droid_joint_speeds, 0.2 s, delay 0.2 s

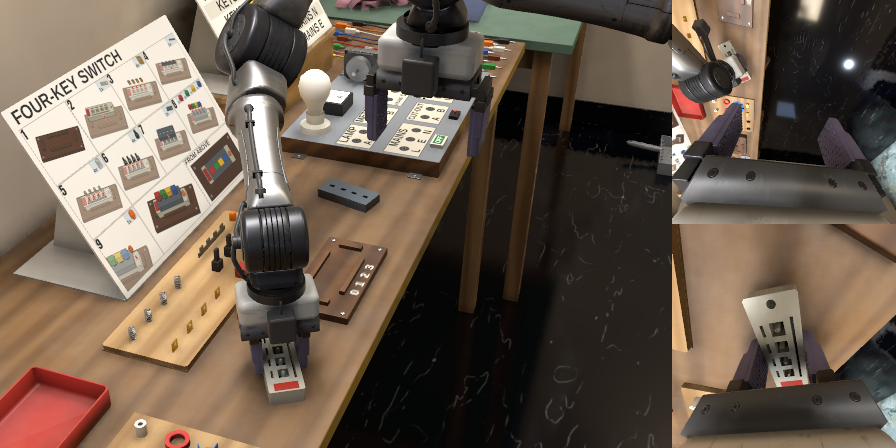R joints 30 19 -48 63 36 -75 -2, 512 -200 821, 0 0 -100, -53 85 0, 44. L joints 70 11 -80 94 71 -97 80, 477 -39 1141, 0 0 -100, 0 100 0, 94. Torso joints 551. Base. Camera 1263 150 1528, -80 -29 -53, -35 94 0

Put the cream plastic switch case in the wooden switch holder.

[-0.04, 0.12, 0.04, 0.38, 0.01, -0.25, 0.16, 0.64, 0.00, 0.00, 0.00, 0.00, 0.00, 0.00, 0.00, 0.00, 0.000, 0.000, 0.000, 0.00]
